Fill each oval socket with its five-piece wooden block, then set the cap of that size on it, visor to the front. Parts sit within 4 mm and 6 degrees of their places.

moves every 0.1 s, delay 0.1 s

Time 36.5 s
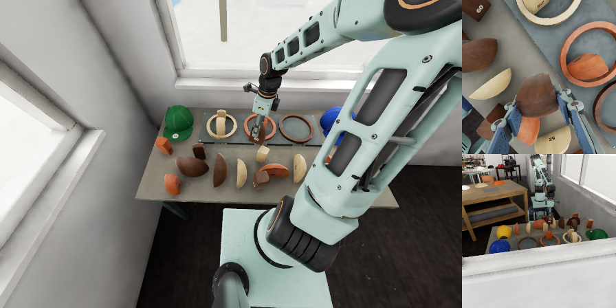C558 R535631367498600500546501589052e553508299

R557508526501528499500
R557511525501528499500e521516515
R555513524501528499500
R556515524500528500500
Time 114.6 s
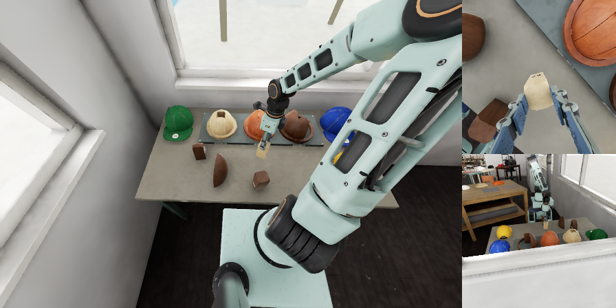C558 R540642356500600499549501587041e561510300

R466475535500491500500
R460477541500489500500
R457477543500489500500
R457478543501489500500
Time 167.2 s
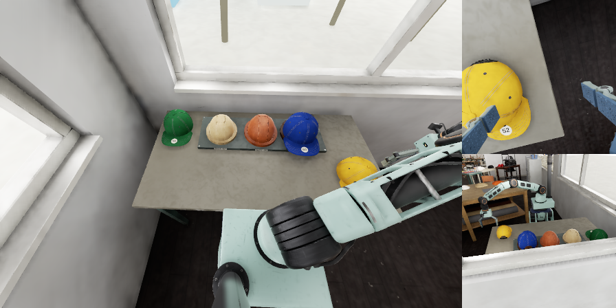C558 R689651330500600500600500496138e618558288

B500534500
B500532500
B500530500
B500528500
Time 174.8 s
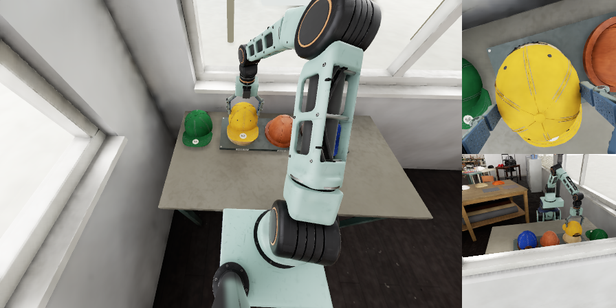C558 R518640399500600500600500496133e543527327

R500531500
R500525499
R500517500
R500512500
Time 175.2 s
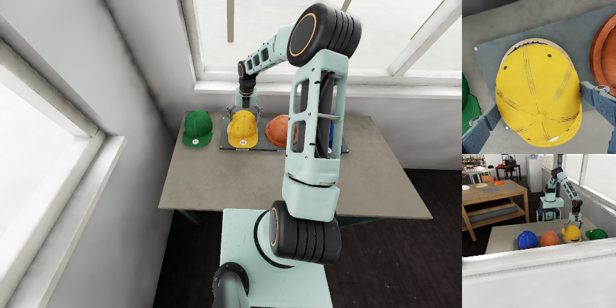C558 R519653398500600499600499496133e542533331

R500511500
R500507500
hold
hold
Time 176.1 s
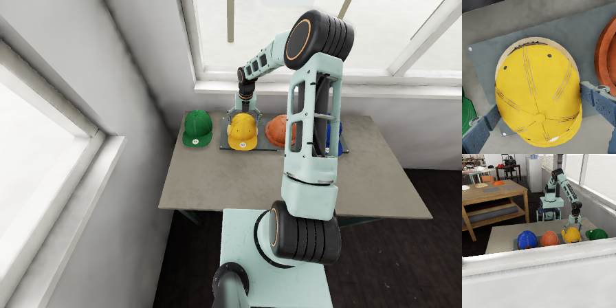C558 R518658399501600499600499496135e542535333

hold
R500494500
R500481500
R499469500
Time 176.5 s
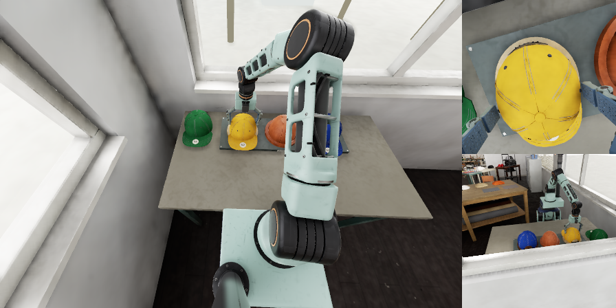C558 R518657398501600499600499496138e542535332

R496461500
R487465502500500501500
R476476505500500502500e496497498
R462490508500500503500
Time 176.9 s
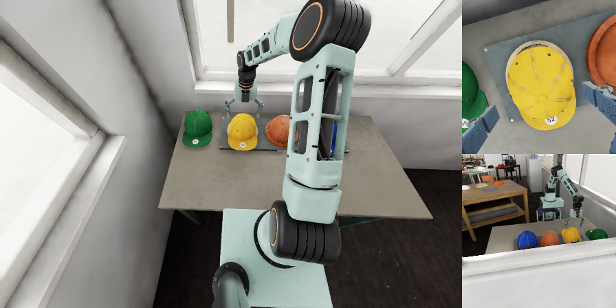C558 R516642399500600500600500496138e541528328

R449499511500500504500
R439502513500499504500
R437503513500499504500
R437503513501500505500
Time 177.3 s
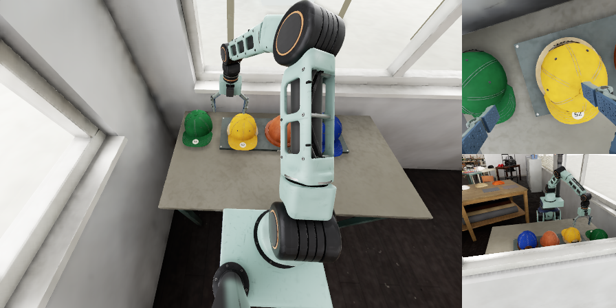C558 R496640403495600499600505497138e534533332

R438504513501500505500
R439505513501500505500
R441506512501500505500
R453508510
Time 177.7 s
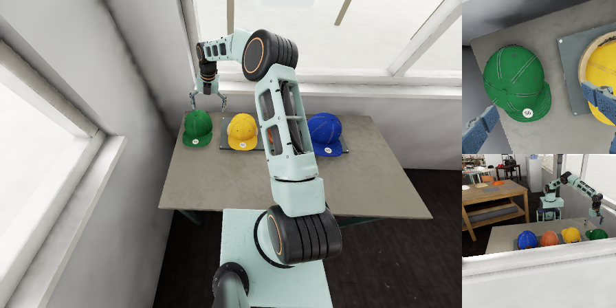C558 R468641409489599500599511497138e519545337

R468512507501500503500
R482512504
R494506502
hold
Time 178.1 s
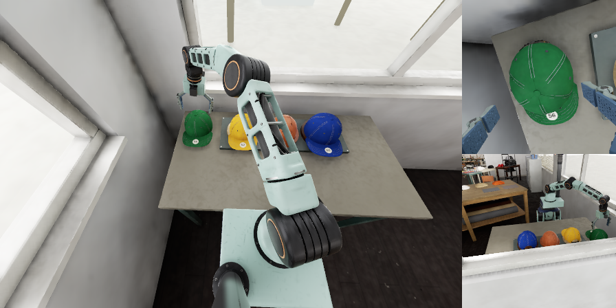C558 R453646412485599500599515497138e510556340

hold
R500500500
R500506500
R500517501
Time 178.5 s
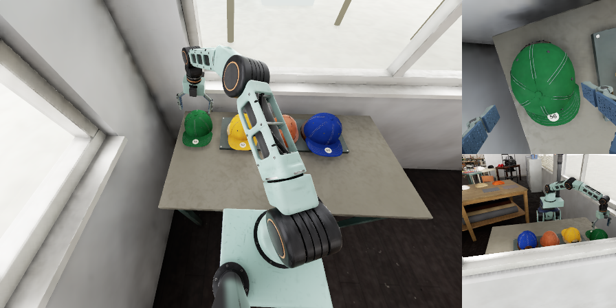C558 R453646412484599500599516497138e510556340

R500528501
R500534500
R500531500
R500523500
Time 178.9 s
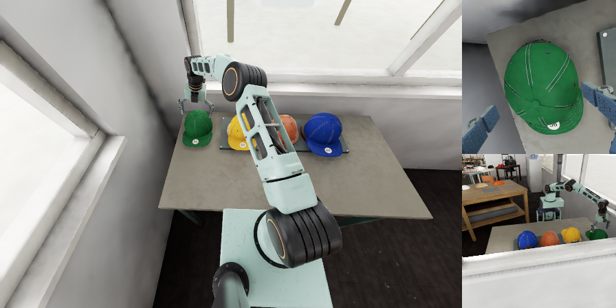C558 R453656412484599500599516497138e509561341

R500512500
R500504500
R500501500
hold
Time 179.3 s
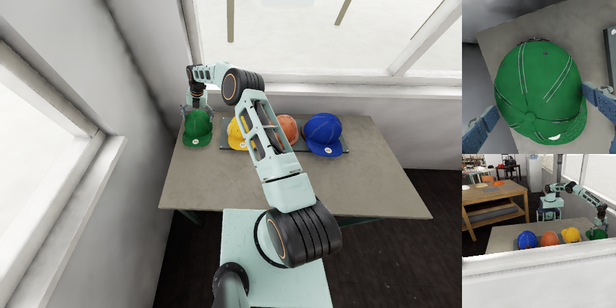C558 R453663412484599500599516497138e509565342

hold
R500500500500501500472
hold
hold
hold
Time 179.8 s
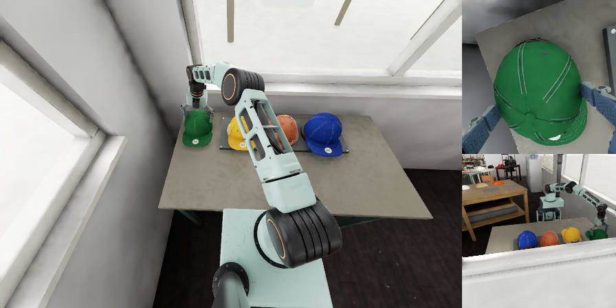C558 R453663413485599501599516496134e509565342

hold
hold
R500495500
R500487500e503496501
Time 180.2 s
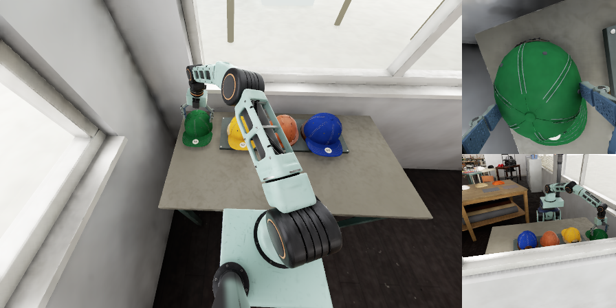C558 R453663413485599501599516496133e509565342

R502475500
R506464500
R515458498
R528458496
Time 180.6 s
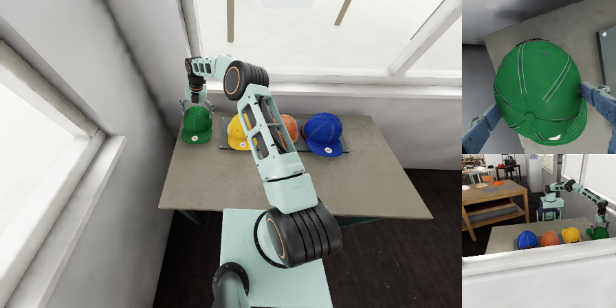C558 R454653412484599501599516496133e511559341

R539460494
R545461494
R547463494
R550464494
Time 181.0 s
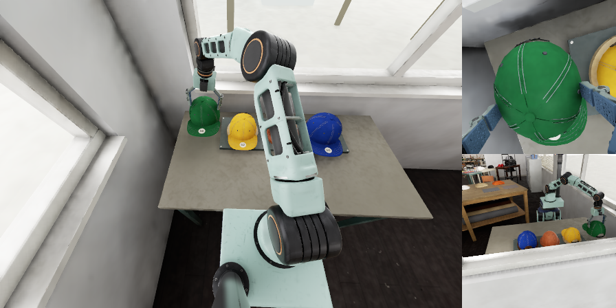C558 R469636410484599502599516496133e522542336

R552470493
R556479493e533479486
R558489492e533483487
R560495492499500499500e532486487
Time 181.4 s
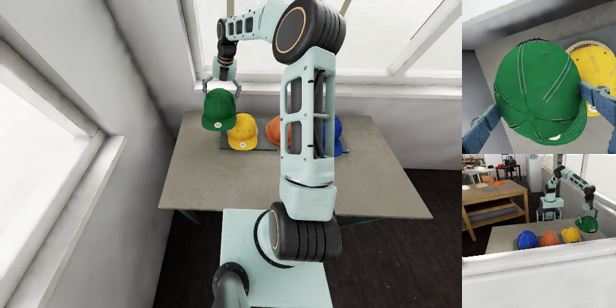C558 R492623407484599501599516496133e537530329

R561498492
R560500492
R560500492
R560500492
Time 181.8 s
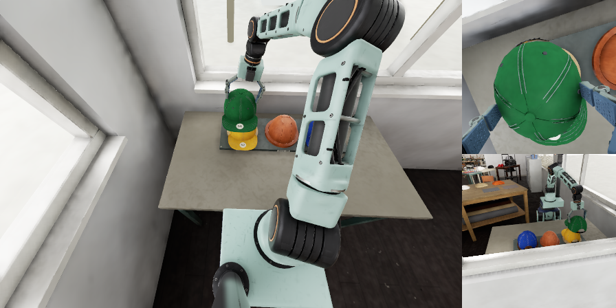C558 R518622404485599501599515496133e550525323

R561499492
R561500492
R560501492
R561501492
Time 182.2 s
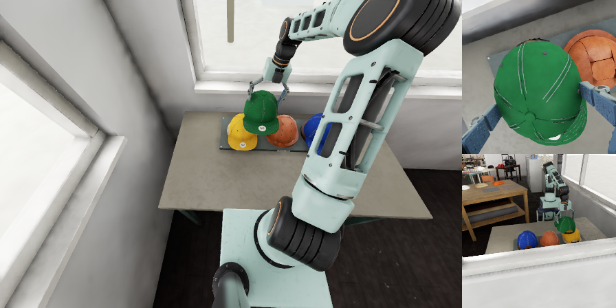C558 R544622400484599501599516496133e561523317

R559502492e525506492
R554504493
R543509494
R529517496
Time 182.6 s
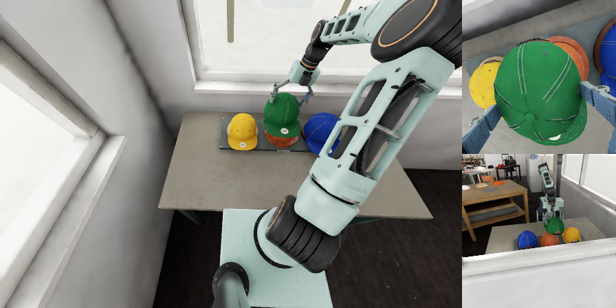C558 R569623397484599501599516496133e571525314

R516524498
R507525499
R502519499
hold
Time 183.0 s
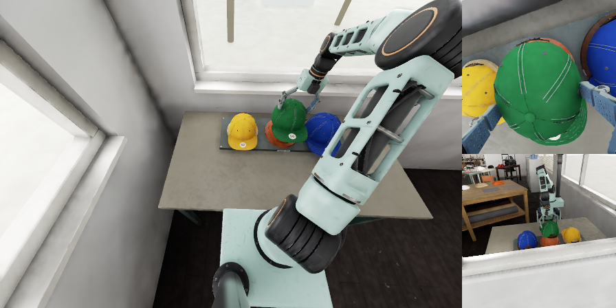C558 R578632395484599500599516496133e576529315

hold
hold
hold
R499509502500499500500
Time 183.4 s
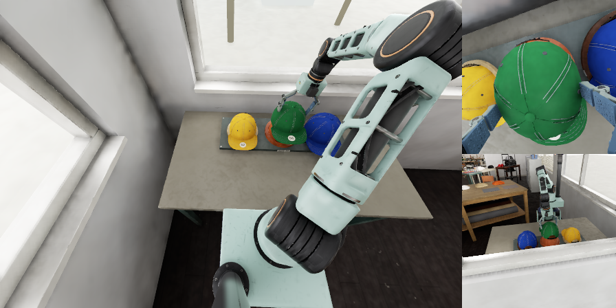C558 R578634395485599501599515496133e576529315

R498519502
R499528502500499501500
R500530501
R500527500
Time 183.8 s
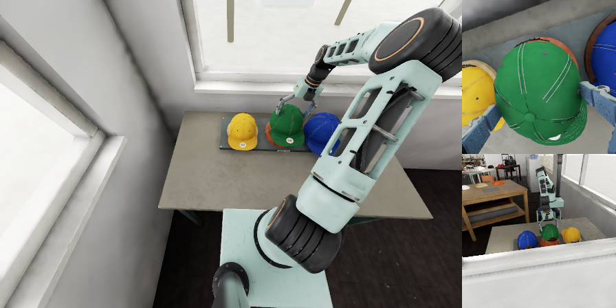C558 R577641396484599500599516497133e577533318

R499521500
R499514499
R500512499
R501510500
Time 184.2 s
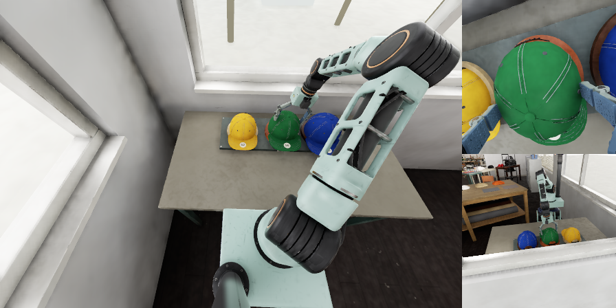C558 R577651396484599500599516498133e578537321

R501509500
R500505500
hold
hold
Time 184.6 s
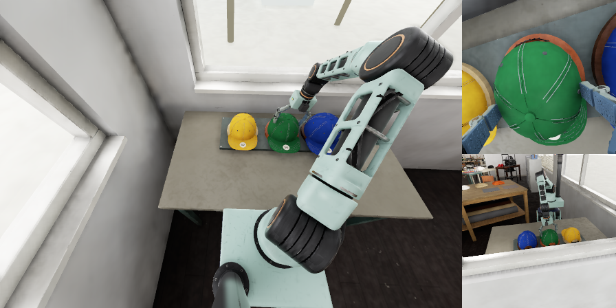C558 R577654396484599501599516497133e579539322

hold
hold
R500501500500500500510
hold
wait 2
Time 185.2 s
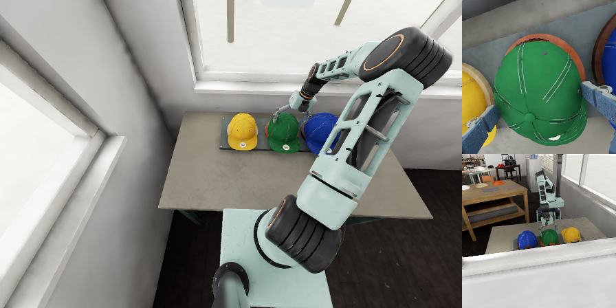C558 R577654396484599500599516498138e579539322

R500493500
R500483500
R500470499
R500459499e497481486
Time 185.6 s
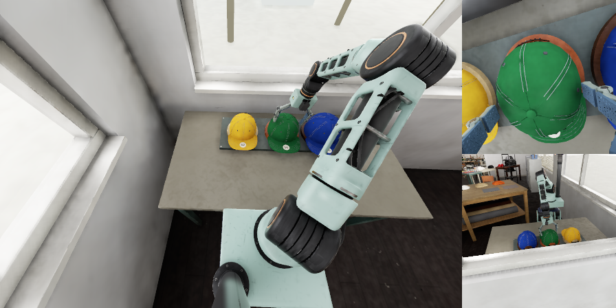C558 R577651396484599500599516498138e578537321

R500458494e497479483
R500467486e497479481
R499477473
R498483459
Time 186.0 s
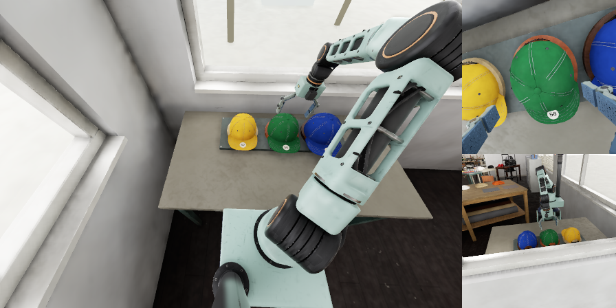C558 R577635393484599501599516497138e577528314

R498487450
R498489448
R499491455
R499494466
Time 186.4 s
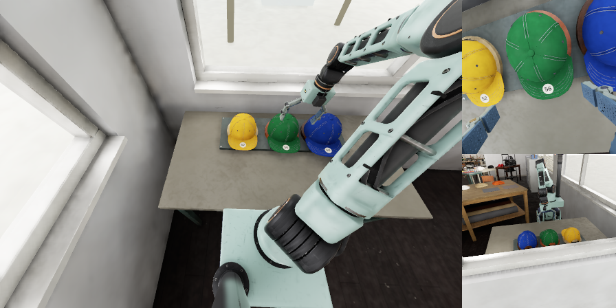C558 R576629373485599501599515498138e573515298

R499496480
hold
R500500499
hold
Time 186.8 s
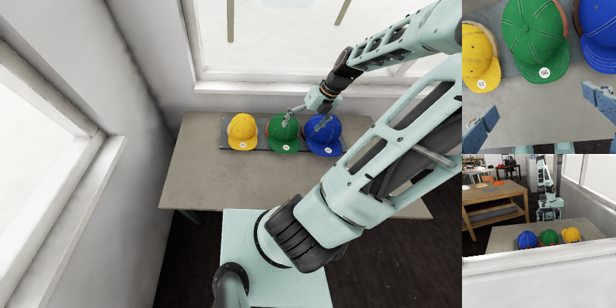C558 R576627363484599501599516498138e570510291

hold
hold
hold
hold
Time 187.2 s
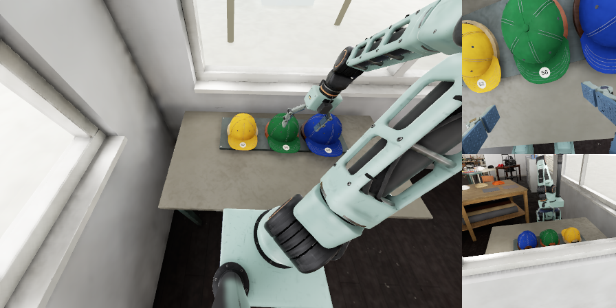C558 R576627363484599501599516498138e570510291

hold
hold
hold
hold
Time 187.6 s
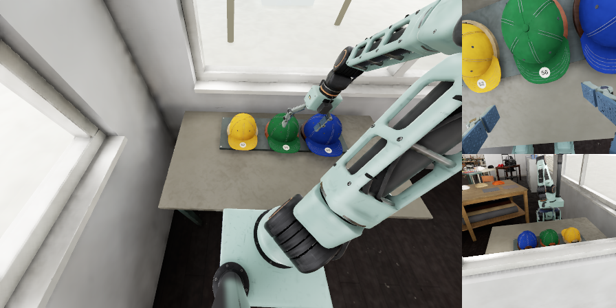C558 R576627363484599500599516498138e570510291

done
